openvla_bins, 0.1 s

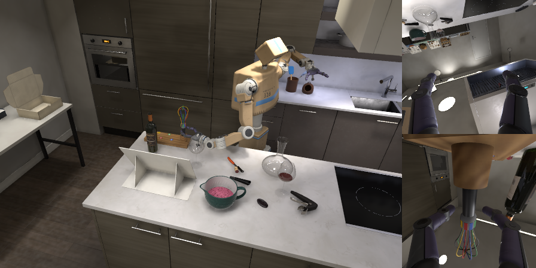R -117 -30 2039, -81 -42 40, -57 44 -70, 53, tips 0 -36 146, 0 34 147. L 866 -422 2108, -8 59 -80, 98 -10 -18, 126, tips 0 75 146, 0 -74 147. Base. Camera 1190, 2 -85 -53

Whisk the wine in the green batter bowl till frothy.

136 131 123 128 128 128 113 128 128 128 128 128 128 128 128 128 128 128 128 255 128 128 128 128 128 128 128 128 128
